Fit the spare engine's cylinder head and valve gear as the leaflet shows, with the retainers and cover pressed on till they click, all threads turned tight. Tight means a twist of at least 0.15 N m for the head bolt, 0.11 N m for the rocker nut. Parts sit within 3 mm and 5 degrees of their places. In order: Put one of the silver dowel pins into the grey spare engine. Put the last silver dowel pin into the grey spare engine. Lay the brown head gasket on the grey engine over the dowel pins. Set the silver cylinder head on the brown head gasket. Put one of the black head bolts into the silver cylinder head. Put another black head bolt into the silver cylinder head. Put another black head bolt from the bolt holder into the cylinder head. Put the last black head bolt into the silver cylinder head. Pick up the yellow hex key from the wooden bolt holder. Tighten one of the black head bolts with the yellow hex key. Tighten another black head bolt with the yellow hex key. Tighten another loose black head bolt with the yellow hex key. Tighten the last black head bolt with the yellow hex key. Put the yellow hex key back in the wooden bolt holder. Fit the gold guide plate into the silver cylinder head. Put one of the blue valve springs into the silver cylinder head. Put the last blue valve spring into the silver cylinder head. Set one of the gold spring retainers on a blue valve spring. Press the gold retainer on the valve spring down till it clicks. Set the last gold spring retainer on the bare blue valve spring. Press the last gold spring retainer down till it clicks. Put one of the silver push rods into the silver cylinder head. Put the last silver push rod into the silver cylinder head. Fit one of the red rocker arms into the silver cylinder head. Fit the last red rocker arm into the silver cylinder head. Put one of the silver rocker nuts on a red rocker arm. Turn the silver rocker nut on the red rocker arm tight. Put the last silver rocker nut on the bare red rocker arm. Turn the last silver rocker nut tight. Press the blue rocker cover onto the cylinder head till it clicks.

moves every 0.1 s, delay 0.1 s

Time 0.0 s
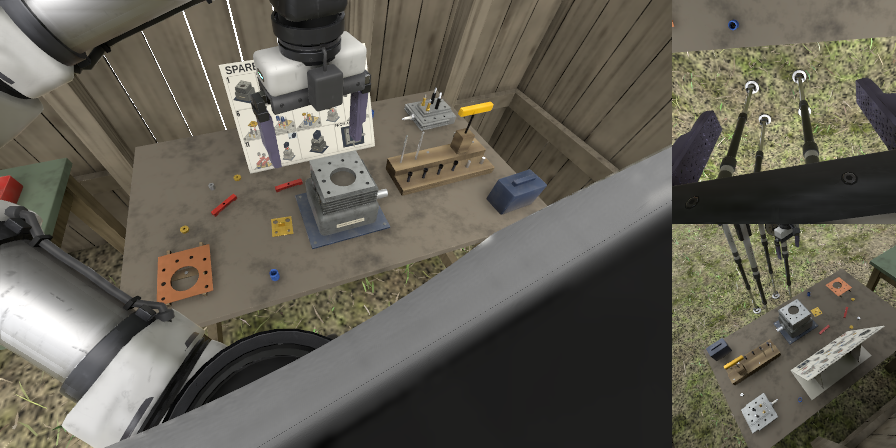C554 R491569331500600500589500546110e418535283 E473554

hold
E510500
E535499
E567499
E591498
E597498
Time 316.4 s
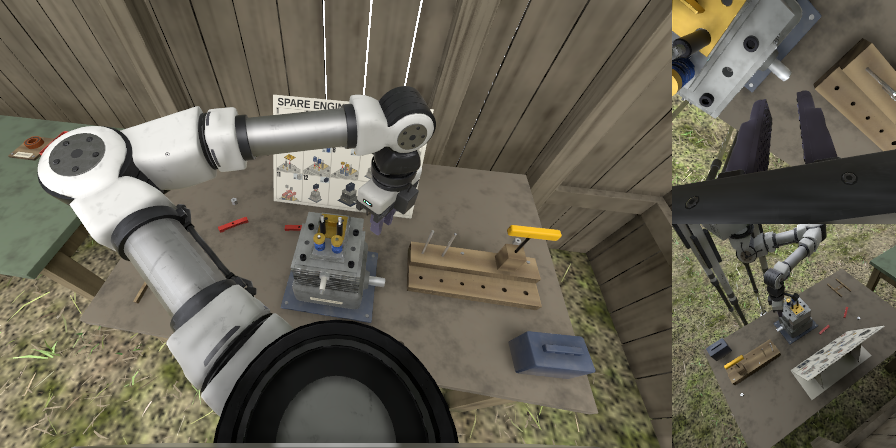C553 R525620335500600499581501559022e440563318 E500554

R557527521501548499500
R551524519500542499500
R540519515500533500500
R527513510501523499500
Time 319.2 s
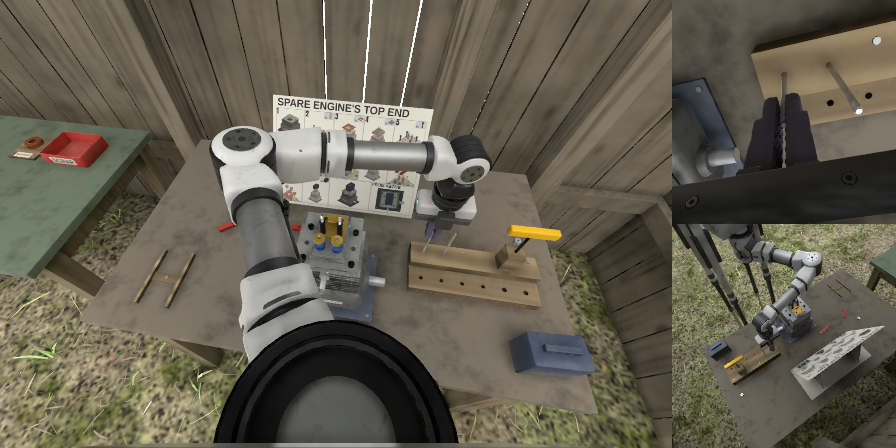C553 R553645345500600500599500484004e463576333 E500554

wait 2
R500493500500500500504
R500485500e499496500
R500474500
R499467501
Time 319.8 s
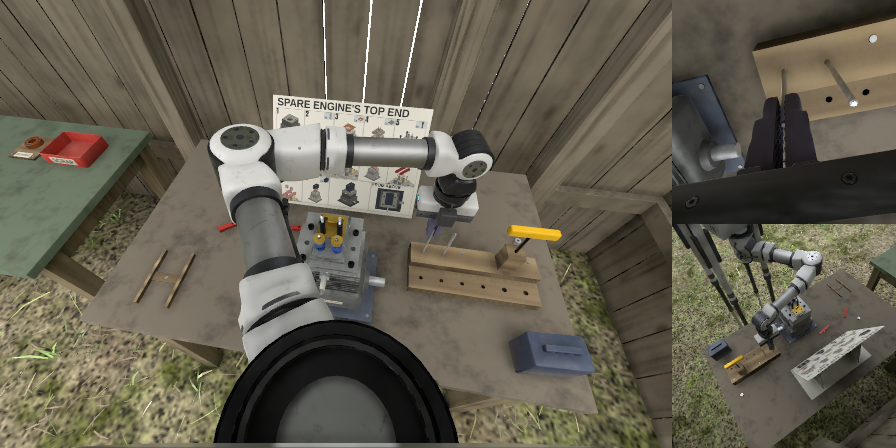C553 R553639345500600500599500484005e463575333 E500554

R492463504
R482463509
R470461515
R460457520
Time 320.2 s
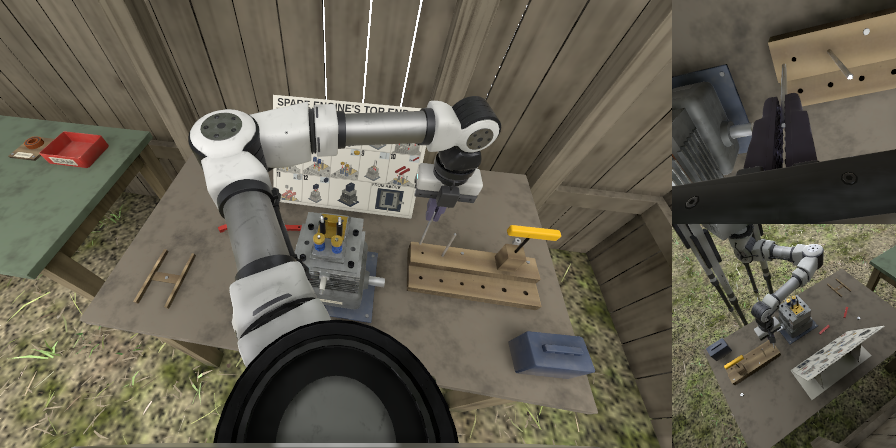C553 R546625349500600500599500484005e457567330 E500554

R453455520
R448457516
R445461508
R442464501
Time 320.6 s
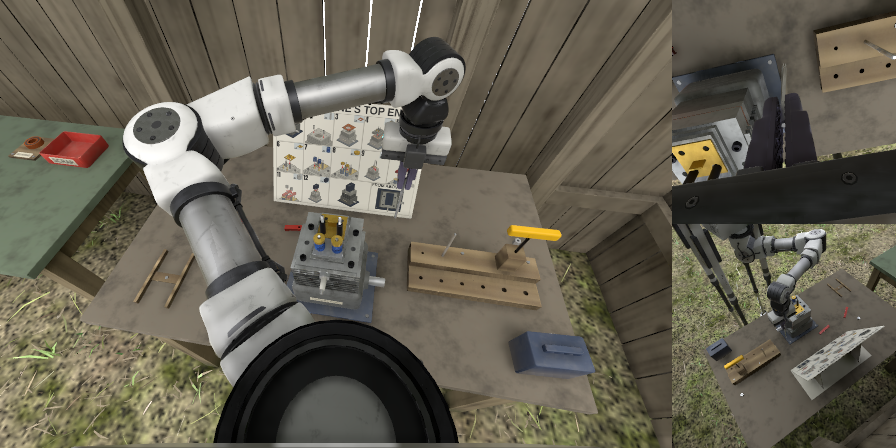C553 R526607355500600500599500485005e443560320 E500554

R440469491e459478457
R440475484e459479451
R445482478e461489451
R452488476e467500456
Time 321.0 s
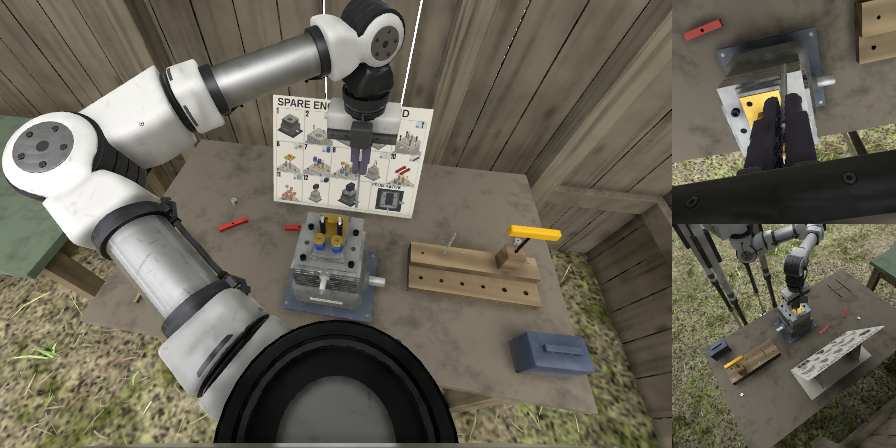C553 R503597350500600501599500485005e427553301 E500554

R465494480e477494463
R478497487e487486471
R490499494e495487484
Re498494494
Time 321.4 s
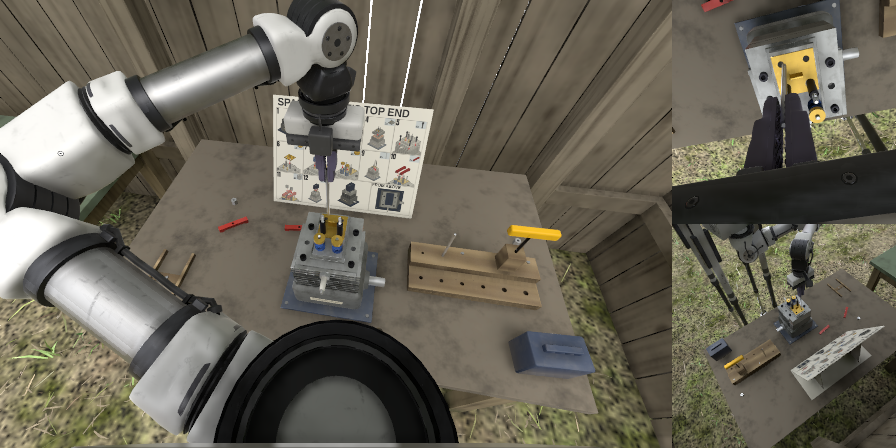C553 R493595343500600500599500485005e421550289 E500554

R500500500
R501500500
hold
hold
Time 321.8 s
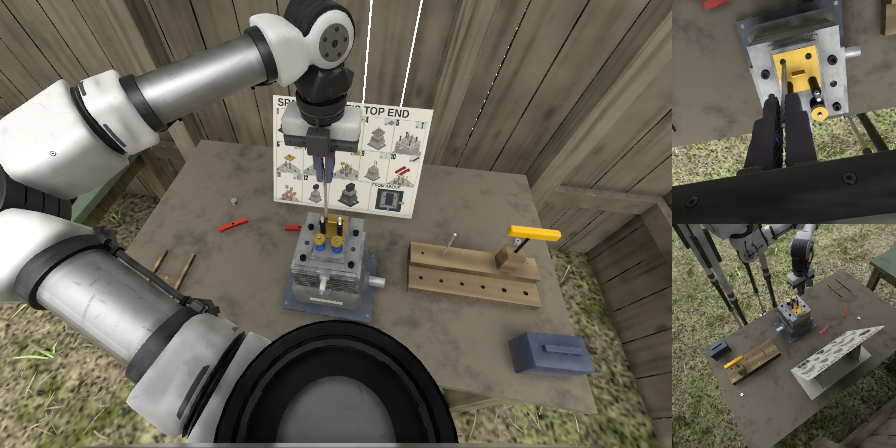C553 R493595343500600500599500485005e421550289 E500554

R499503501
R499507501
R499510501
R500510500
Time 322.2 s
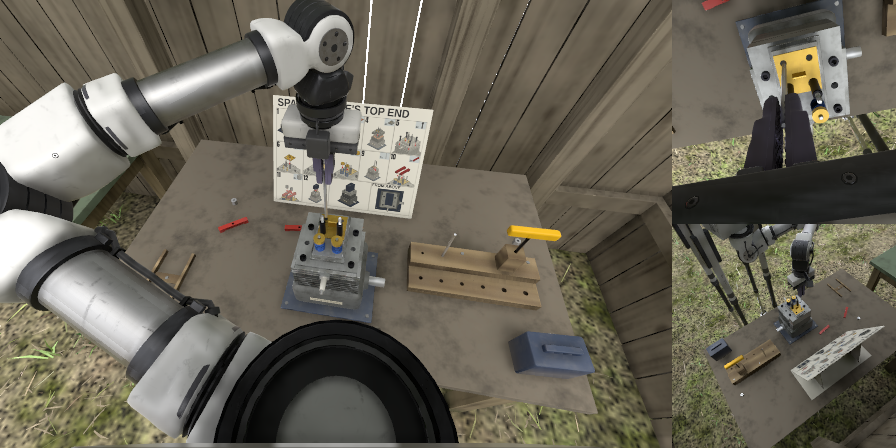C553 R492597344500600500599500485005e421550289 E500554

R500509500
R500508500
hold
hold
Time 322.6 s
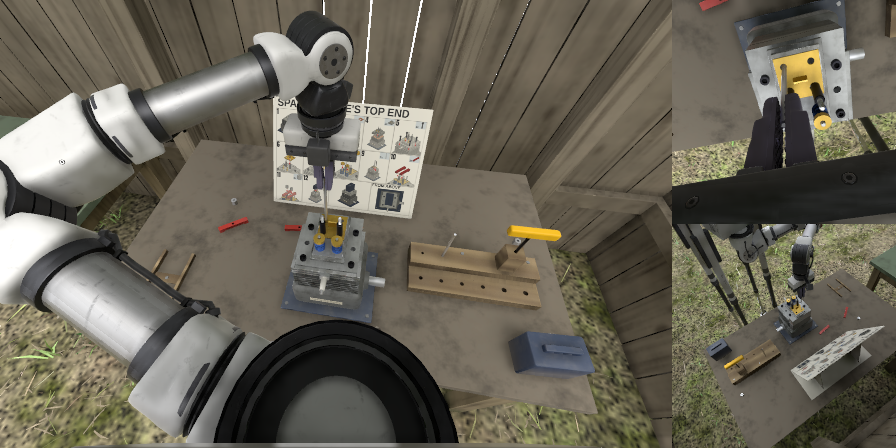C553 R492600343500600500599500485005e420552290 E500554

hold
R500507500
R500516500
R500530501
R500540501
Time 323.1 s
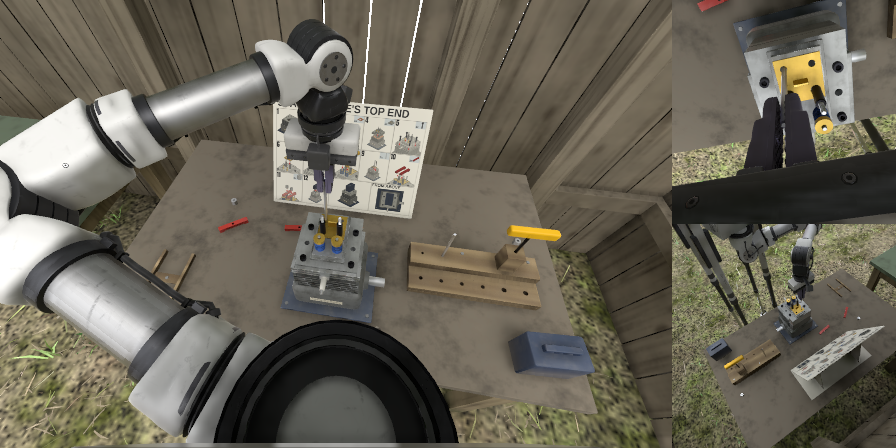C553 R492604344500600500599500485005e420555290 E500554

R500541500
R500534500
R500523500
R500515500
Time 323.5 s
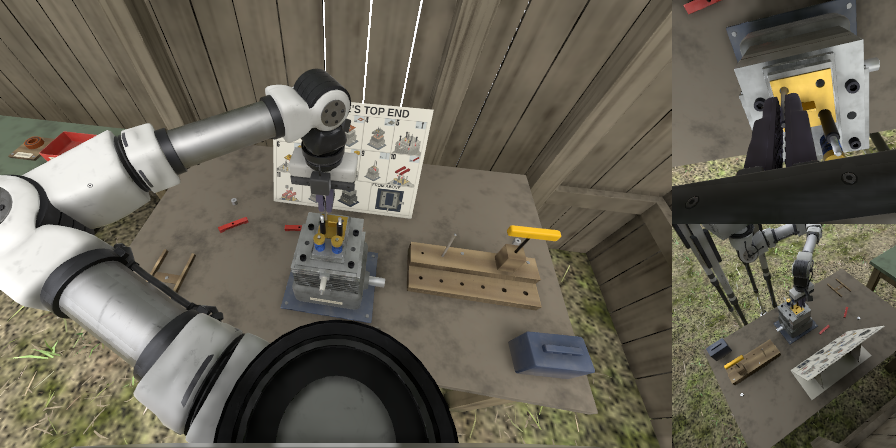C553 R492619344500600500599500485005e419562291 E500554

R500507500
hold
hold
R500502500500500500511
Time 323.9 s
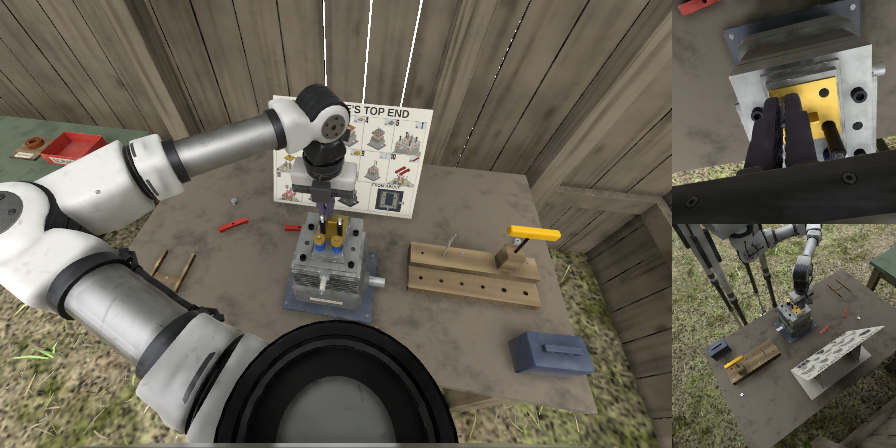C553 R492622344500600500599500484005e419563291 E500554

hold
hold
hold
hold
hold
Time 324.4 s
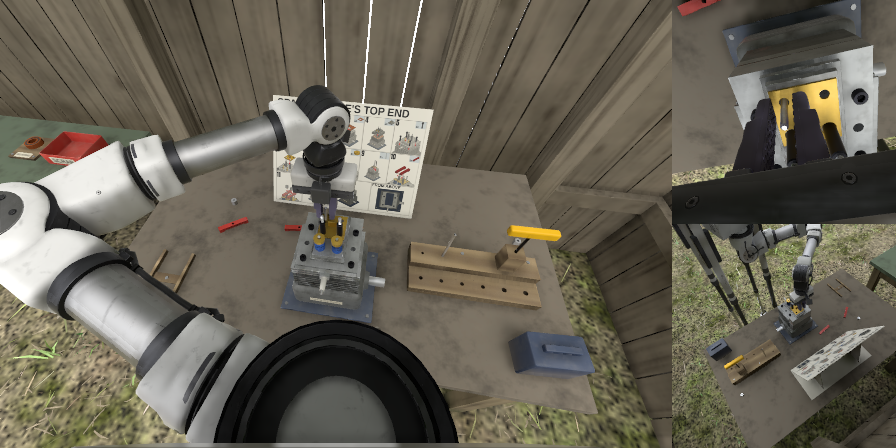C553 R492622344500600500599500484016e419563291 E500554

R500495500
R500489500
R499480500
R499471500
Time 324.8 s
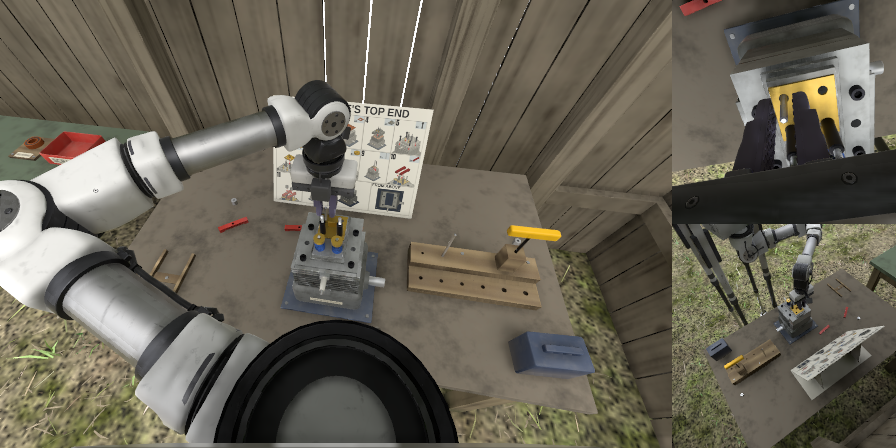C553 R492618343500600500599500485016e419561290 E500554

R501471500500500500506
R504480499
R513493499
R525502500
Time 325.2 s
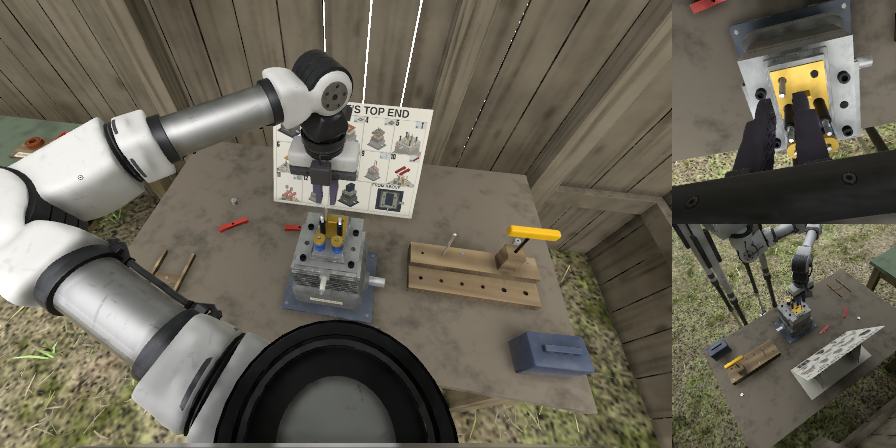C553 R494610344500600500599500485021e420557291 E500554

R540510500
R552516500
R560520499
R564521499
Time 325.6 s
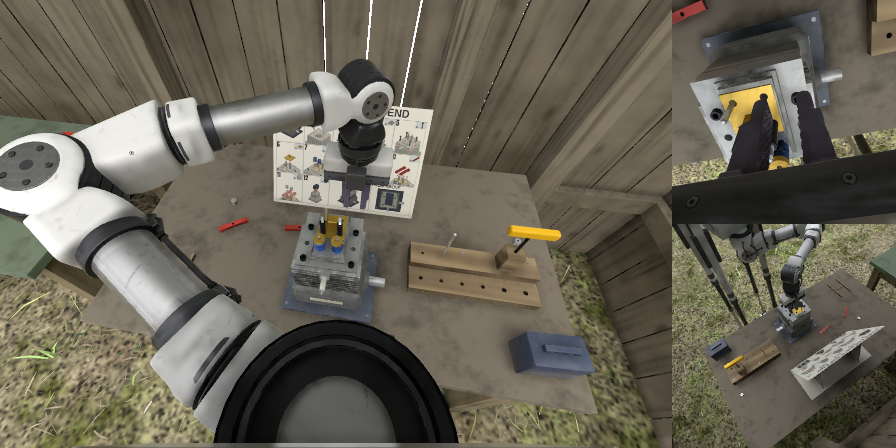C553 R513615343500600500599500485022e430557306 E500554

R564521499
R564521499
R564522498
R564522499
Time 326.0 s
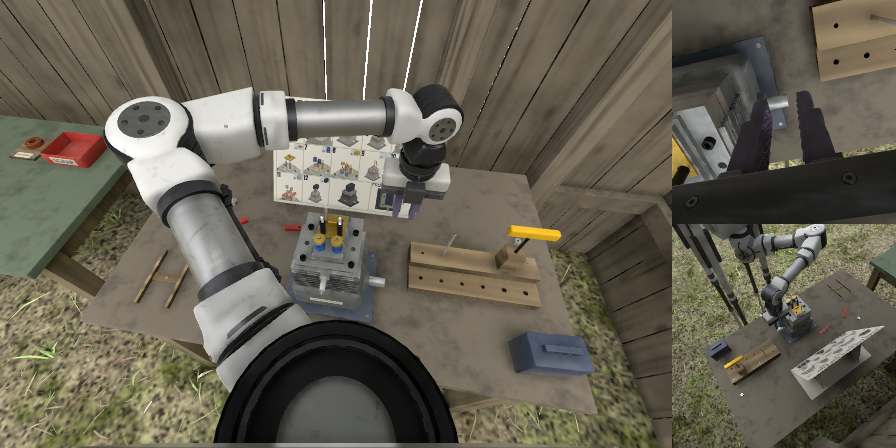C553 R539624343500600500599500485022e450559324 E500554

R561521499
R555518499
R544514499
R530510500
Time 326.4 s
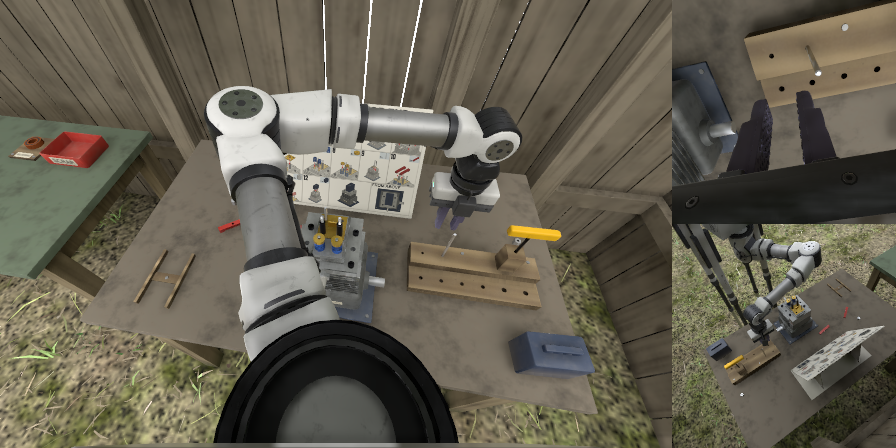C553 R560632343499600500599501484022e471562335 E500554

R516505500
R506502500
hold
hold
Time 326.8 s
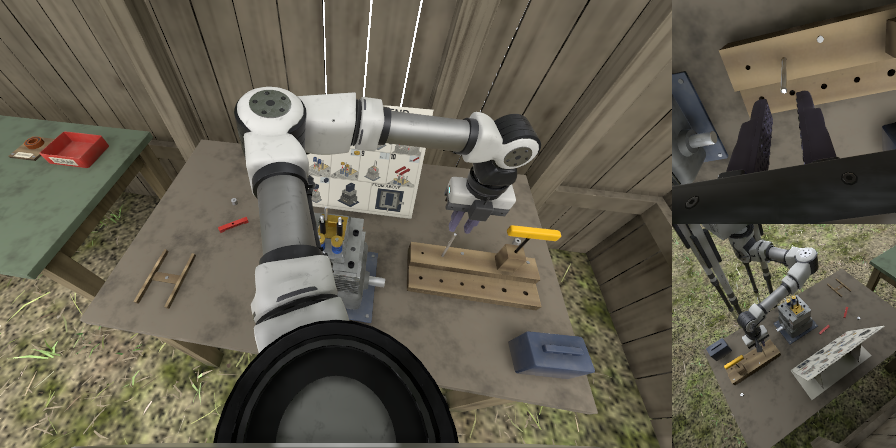C553 R565633343500600500599500484022e475563336 E500554

R500505501
R500512501
R501521502
R501527502
R501525501
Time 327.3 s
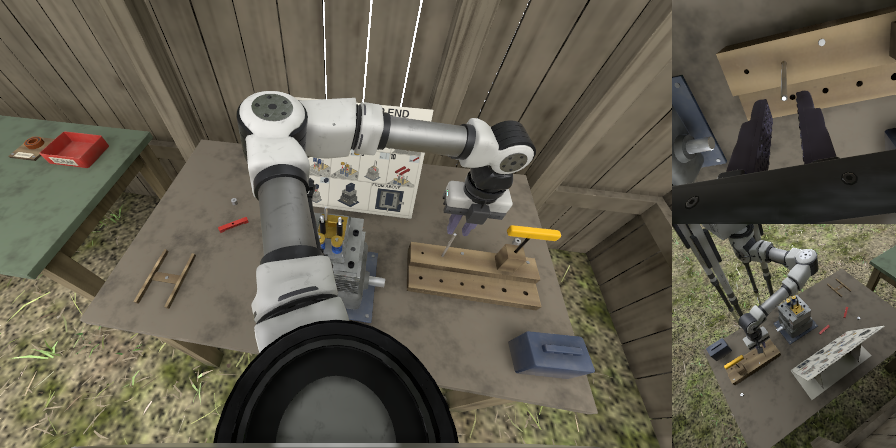C553 R565639343500600500599500484022e476567337 E500554

R500518500
hold
R500503500
hold
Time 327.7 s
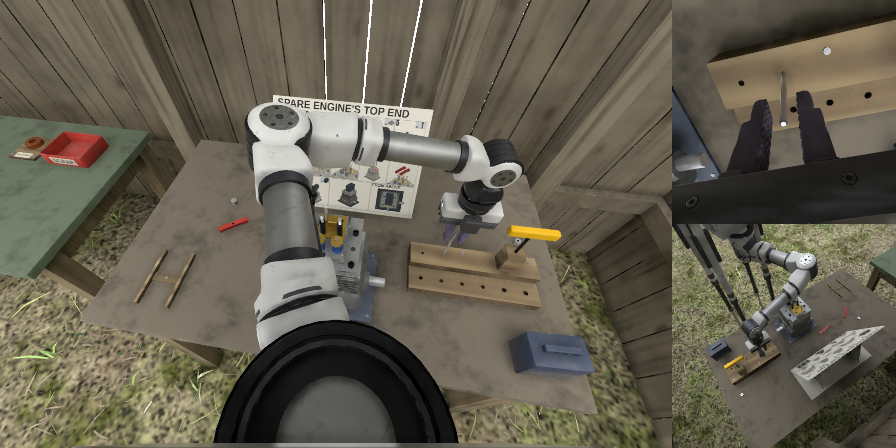C553 R565645343500600500599500484022e476569337 E500554

R500500500500500500494
hold
hold
R500500500500500500494
hold
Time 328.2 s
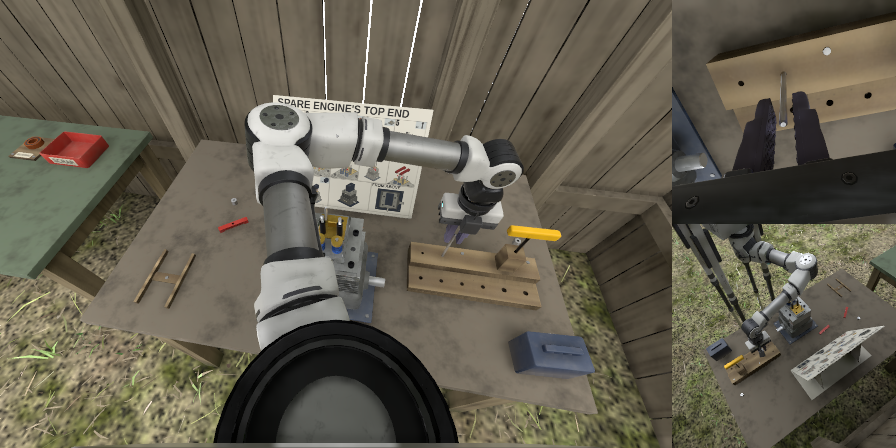C553 R565645343500600500599500484010e476569337 E500554

R500500500500500500497
hold
R500500500500500500497
hold
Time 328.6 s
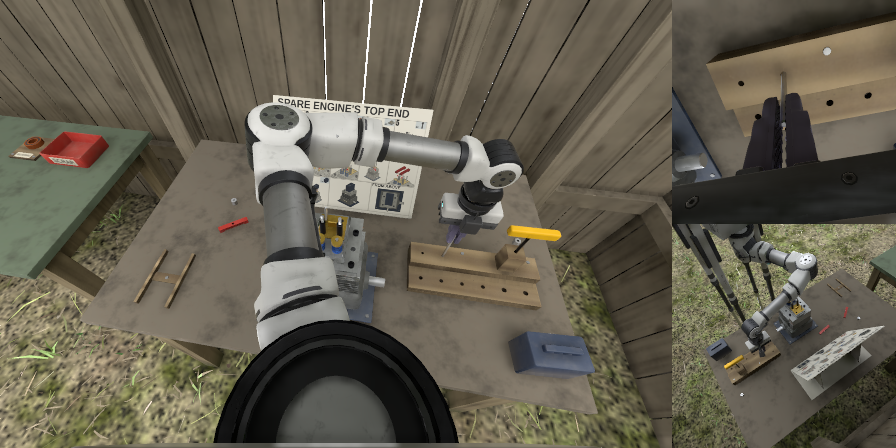C553 R565645343500600500599500484005e476569337 E500554

hold
R500500500500500500504
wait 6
R500493500
R500485500
R500474500
R498467500
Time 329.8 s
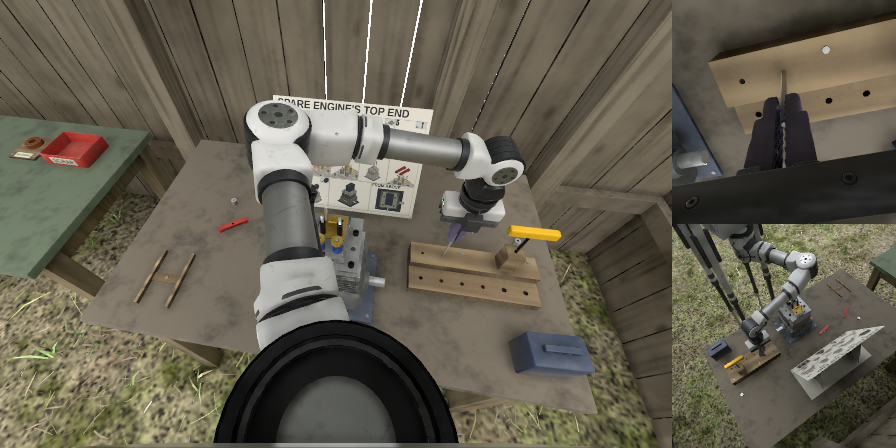C553 R565641343500600500599500484005e476567337 E500554

R490465500
R479466500
R465464499
R454460499
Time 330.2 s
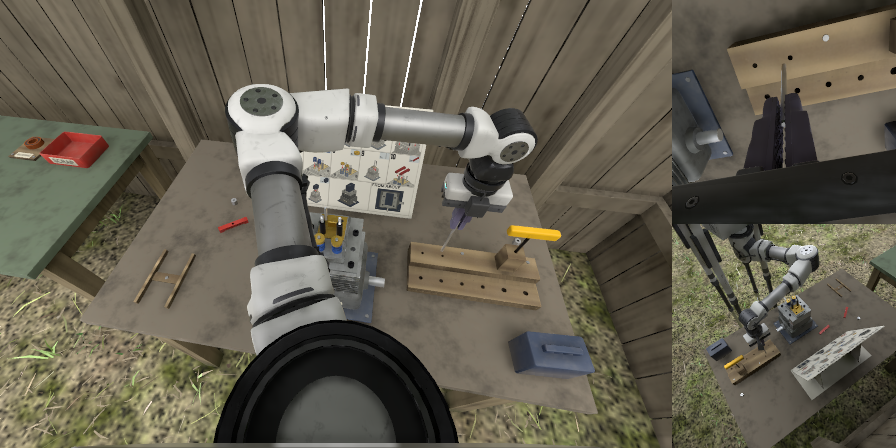C553 R561629343500600500599500484005e471561335 E500554

R447458499499500500500
R445458499
R443459500
R442461499
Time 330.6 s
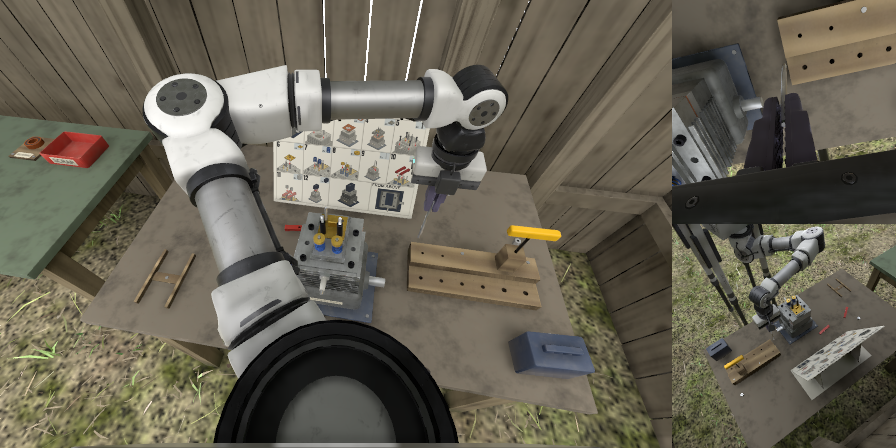C553 R539611343501600500599499485005e448552321 E500554

R440464499
R439469499
R441478500
R446487499
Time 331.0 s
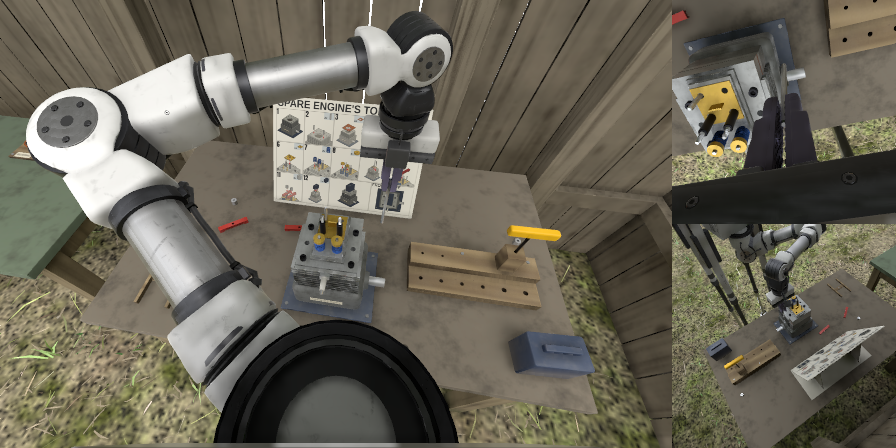C553 R515597342501600500599499485005e431550305 E500554

R460496499
R474500500
R488501501
hold
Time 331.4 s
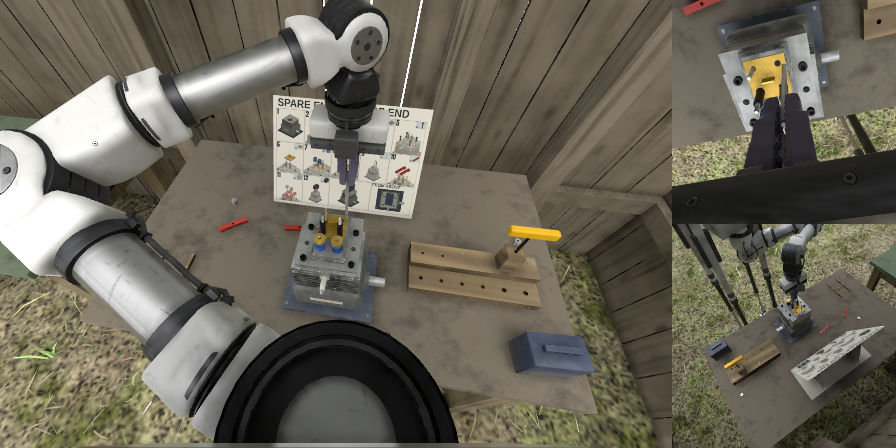C553 R501595342500600499599500485005e424553296 E500554

R500500500
hold
hold
R500504501
R500507501
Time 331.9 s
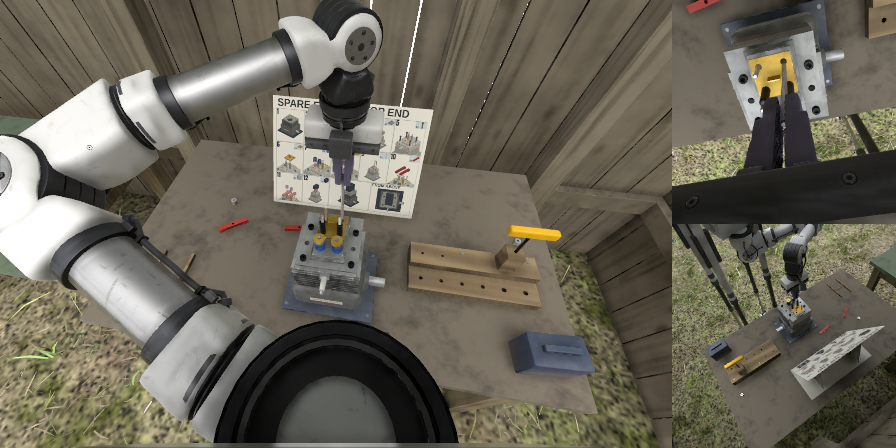C553 R501595342500600500599500485005e424553296 E500554

R500510501
R500509501
R500509500
R501507500
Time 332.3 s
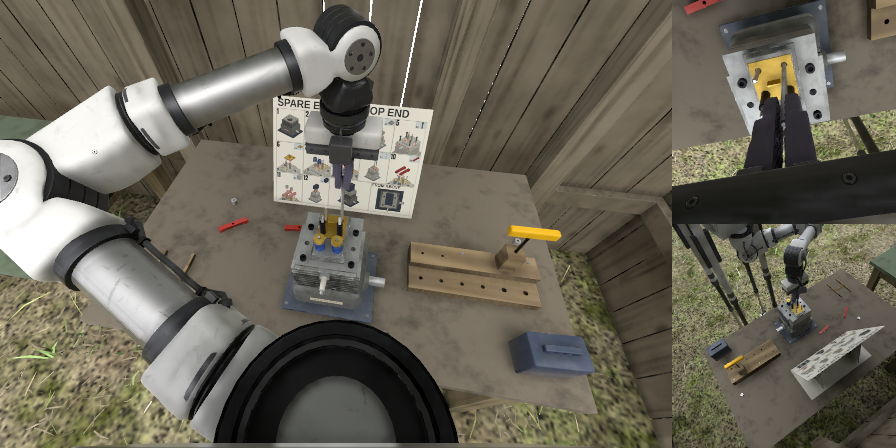C553 R501599342500600499599500485005e424555297 E500554

R500505500
hold
hold
hold
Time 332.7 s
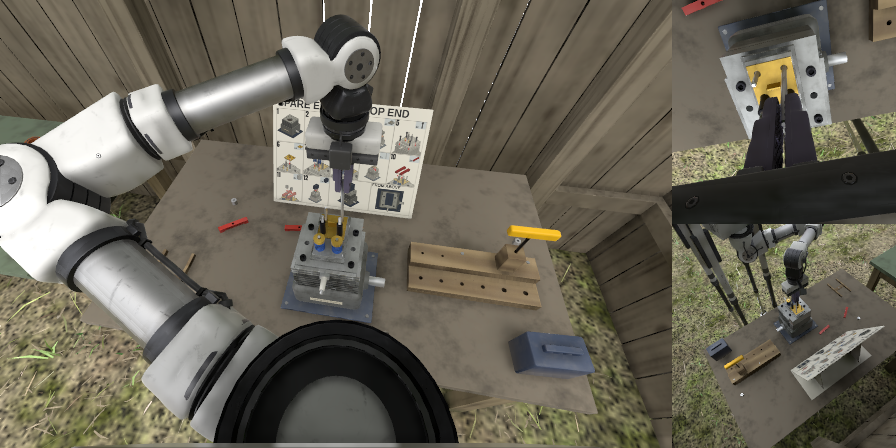C553 R501601342500600500599500485005e423556297 E500554

R500507500
R500516500
R500530500
R500539501
R500540501
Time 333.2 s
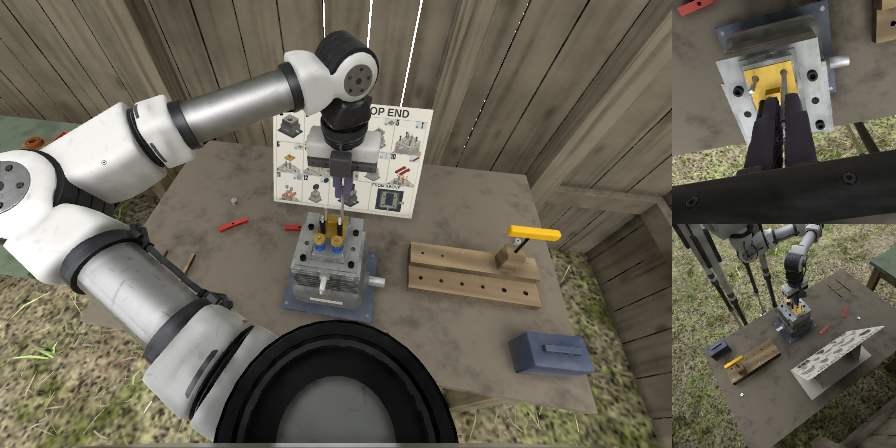C553 R501609342500600499599500485005e423561297 E500554

R500534500
R500523500
R500515500
R500507500
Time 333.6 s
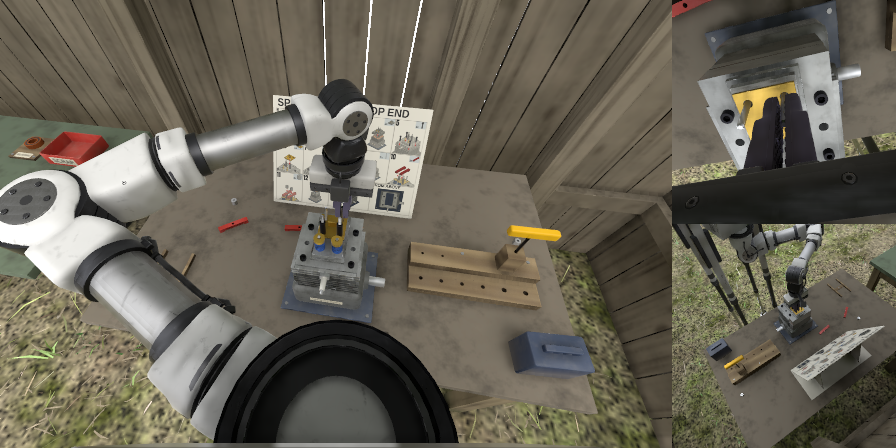C553 R501621342500600499599500484005e422566297 E500554

hold
hold
R500502500500500500511
hold
hold
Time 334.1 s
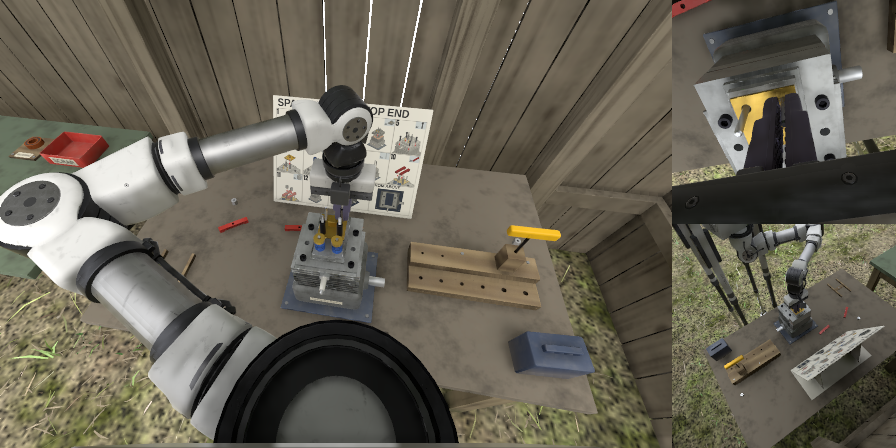C553 R501622342500600500599500484005e422566298 E500554

hold
hold
hold
R500496500
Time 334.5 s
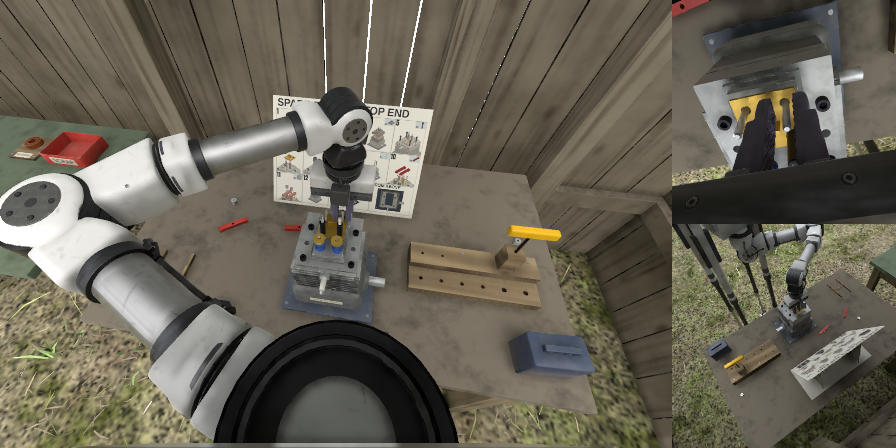C553 R501622342500600500599500484016e422566297 E500554

R500489500
R500479500500499500500
R500468500500498500500
R498467502500495500514
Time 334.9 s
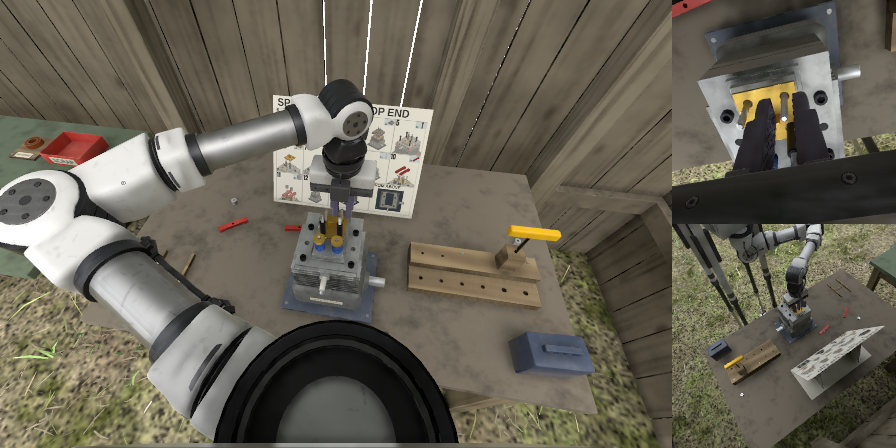C553 R501617342500600500599500485016e422563297 E500554

R494475505500491500500
R485486513500484500500
R474492524500477500500
R464499534499470500500
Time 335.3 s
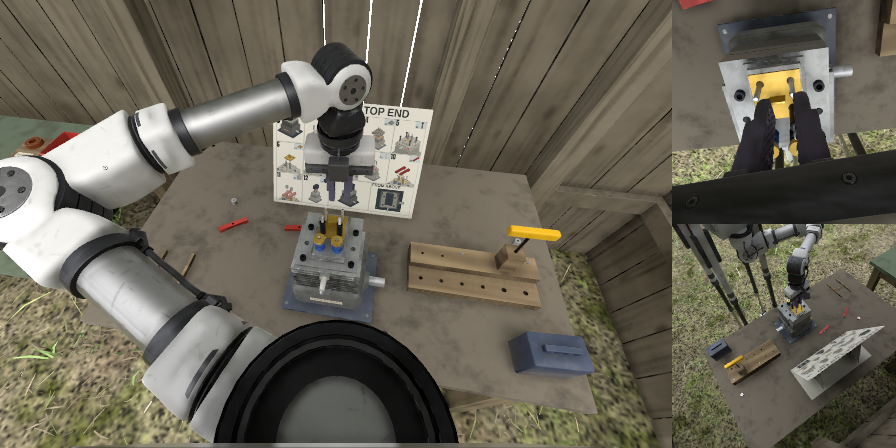C553 R497608346500600500600500501030e422558295 E500554

R459509539500465500500
R461525537500461500500
R466542532500458500500
R474557525500457500500
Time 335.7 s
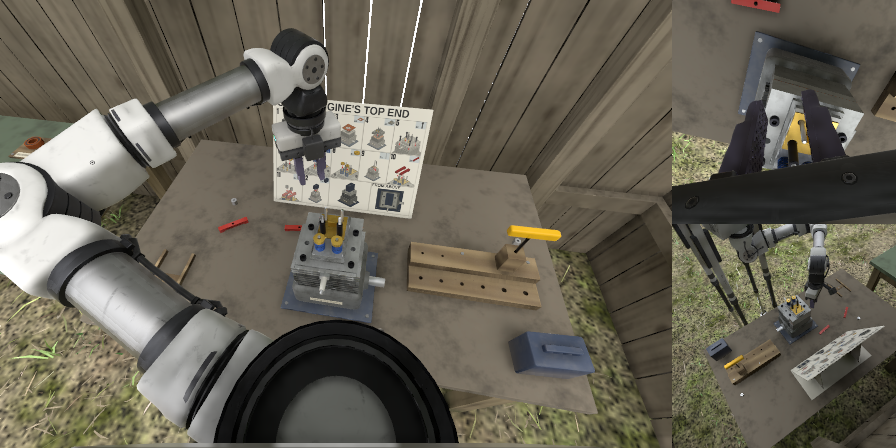C553 R482613360501600499587500548030e420561293 E500554

R481565519500458501500
R487568513501460501500
R490569510501462501500
R492567508501465500500
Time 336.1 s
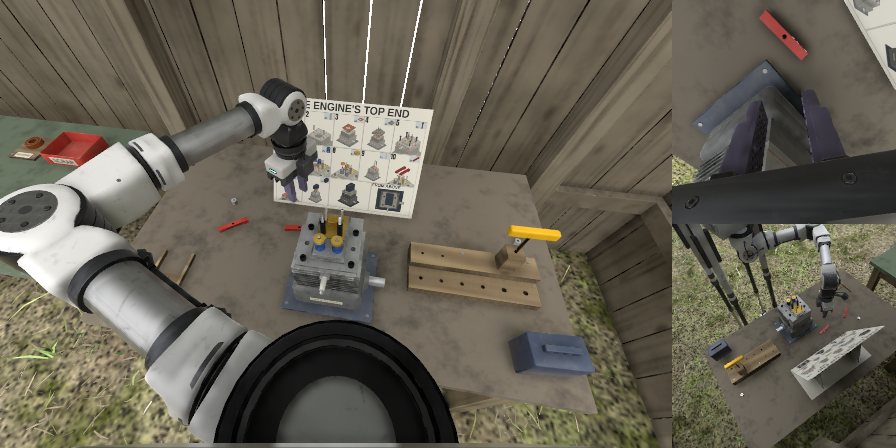C553 R474639367500600500547500588030e420572295 E500554

R493560508500469500500
R494547506500475500500
R496531504500483501500
R498517502501491501500
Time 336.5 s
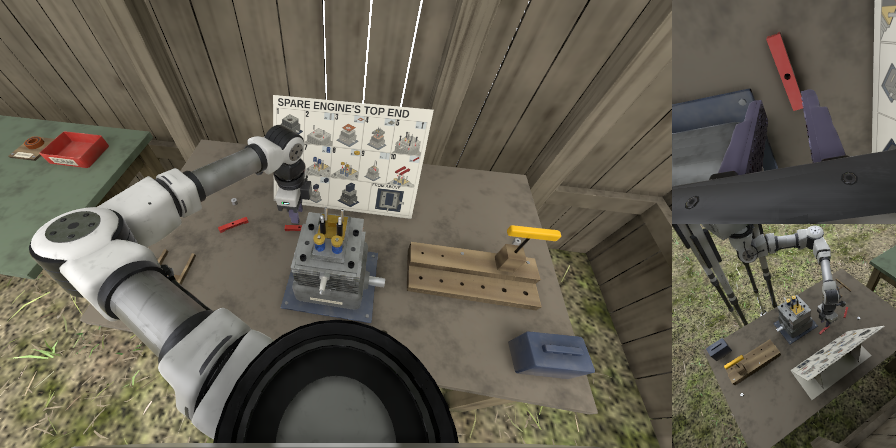C553 R471660370501600499509501600030e421582297 E500554

hold
R500502500
hold
hold
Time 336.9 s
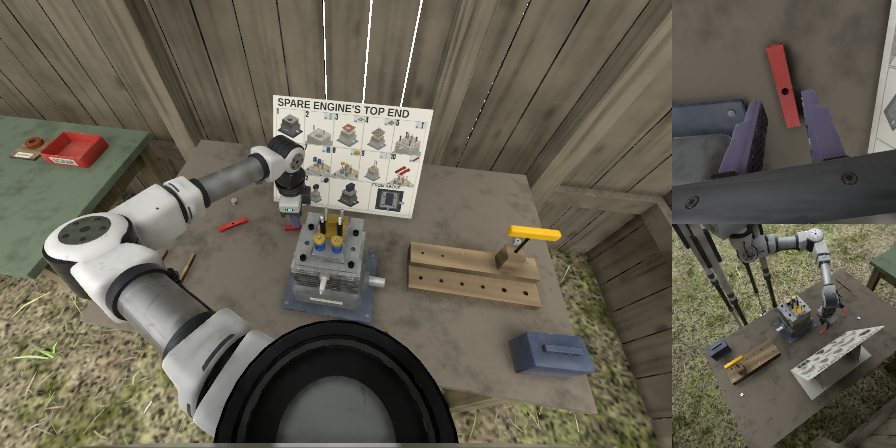C553 R471663370500600500504500600030e421583297 E500554

R501504500
R501510500
R502520500
R501526501500501500500
R501524501
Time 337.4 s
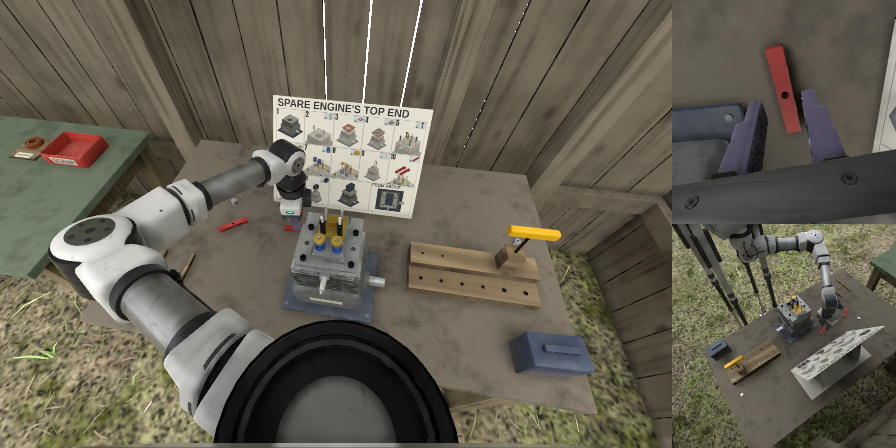C553 R471667370500600500504500600030e422585297 E500554

R500516500
R500508500500500500500
hold
hold
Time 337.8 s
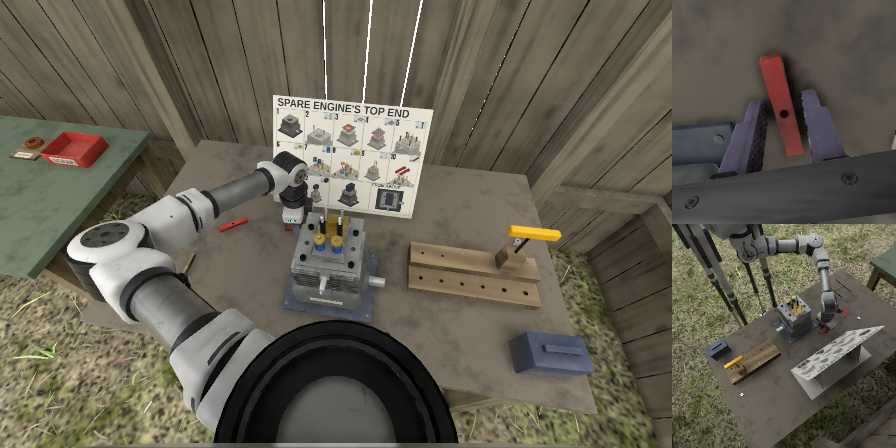C553 R471675370500600500505500600030e423589298 E500554

R500500500500500500494
hold
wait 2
R500500500500500500494
hold
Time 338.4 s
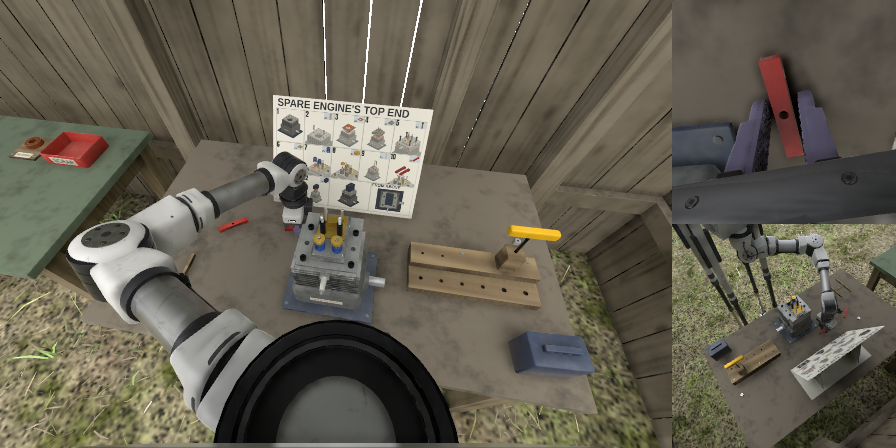C553 R471675370500600500505500600018e423589298 E500554

R500500500500500500494
hold
R500500500500500500496
hold
R500500500500500500496
R500500500500500500504
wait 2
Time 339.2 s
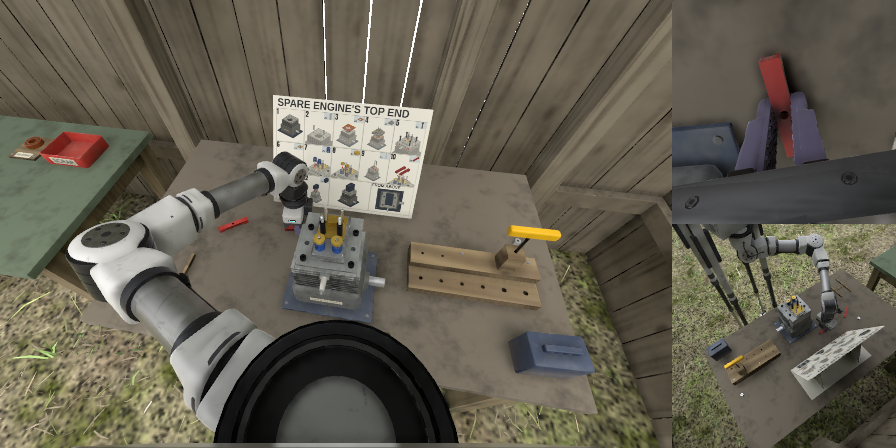C553 R471675370500600500505500600013e423589298 E500554

R500493500
R500484500
R500469500e496487497
R500456500
R500443500
